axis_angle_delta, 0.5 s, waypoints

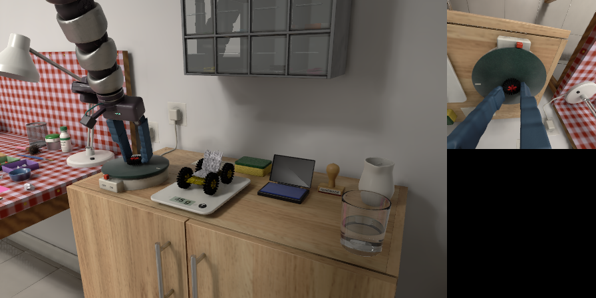R 661 238 66, 35 16 -92, -28 96 6, 43. Camera 38 -436 343, 83 49 -29, 50 -86 -2

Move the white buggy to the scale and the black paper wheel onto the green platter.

position: 0.0 0.0 -0.2; gripper: 5.8
